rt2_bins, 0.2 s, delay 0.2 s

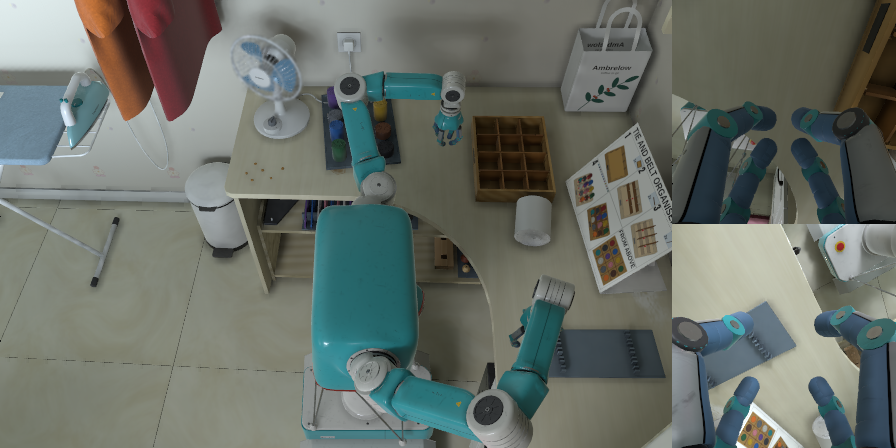R 405 -164 290, 0 0 -100, -22 98 0, 59, tips 0 -36 123, 36 0 123, 0 36 123, -36 0 123. L 277 557 198, -1 1 -100, 60 80 0, 20, tips 0 17 123, 17 0 123, 0 -17 123, -17 0 123. Base. Camera 52 -772 1621, -7 58 -81, 100 2 -7

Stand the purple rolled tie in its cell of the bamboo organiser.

0 128 128 128 128 128 128 135 128 128 128 128 128 128 128 128 128 128 128 128 128 128 128 128 128 130 215 128 128 128 128 128 128 128 128 128 128 128 128 117 124 153
